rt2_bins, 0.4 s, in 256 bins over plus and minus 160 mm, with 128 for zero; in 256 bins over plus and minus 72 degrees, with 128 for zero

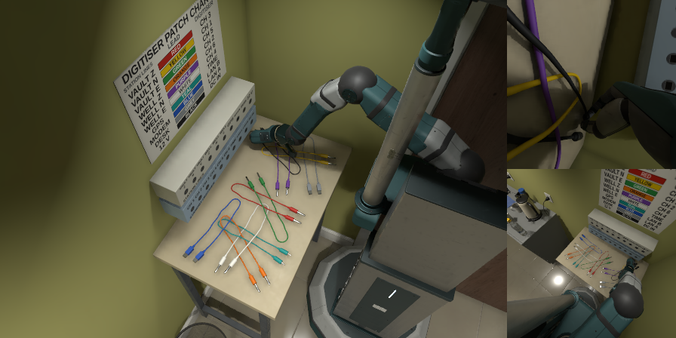R 185 662 868, 62 47 -63, -61 80 0, 1, tips 15 36 124, 16 60 125, 7 45 62. Base. Camera -654 192 2004, 49 29 -82, 46 -89 -4

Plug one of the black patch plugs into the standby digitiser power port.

0 128 128 126 128 128 128 254 128 128 128 128 128 128 128 128 128 128 128 128
